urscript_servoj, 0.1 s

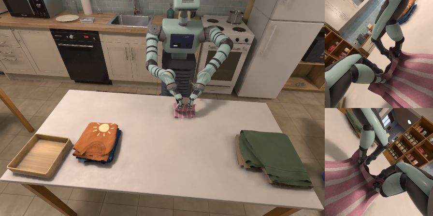R joints 68 13 -17 62 46 -67 21, 727 -33 883, 25 12 -96, 86 44 27, 0, tips 14 38 102, 19 47 105, 5 48 106. L joints 107 34 -112 64 72 -19 63, 728 38 885, 25 -13 -96, -86 43 -28, 0, tips 13 -36 106, 19 -44 106, 3 -42 106. Torso joints 185. Base. Camera 1496 -134 1610, -72 0 -70, -3 100 2
servoj([1.1869, 0.2196, -0.2933, 1.0766, 0.7964, -1.1659, 0.3601]) # right
rq_move(255) # right
set_thumb([0.014, 0.038, 0.102]) # right
set_index([0.019, 0.047, 0.105]) # right
set_middle([0.005, 0.048, 0.106]) # right
servoj([1.8704, 0.5971, -1.9534, 1.1107, 1.2529, -0.3259, 1.1029]) # left
rq_move(255) # left
set_thumb([0.013, -0.036, 0.106]) # left
set_index([0.019, -0.044, 0.106]) # left
set_middle([0.003, -0.042, 0.106]) # left
set_torso([0.185])
set_base([0.000, 0.000, 0.0000])

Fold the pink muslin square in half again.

servoj([1.1847, 0.2199, -0.2932, 1.0818, 0.7959, -1.1696, 0.3631]) # right
set_thumb([0.017, 0.063, 0.087]) # right
set_index([0.016, 0.025, 0.094]) # right
set_middle([0.004, 0.036, 0.099]) # right
servoj([1.8667, 0.6064, -1.9446, 1.1267, 1.2260, -0.3348, 1.1255]) # left
set_thumb([0.018, -0.074, 0.083]) # left
set_index([0.014, -0.018, 0.091]) # left
set_middle([0.004, -0.028, 0.098]) # left
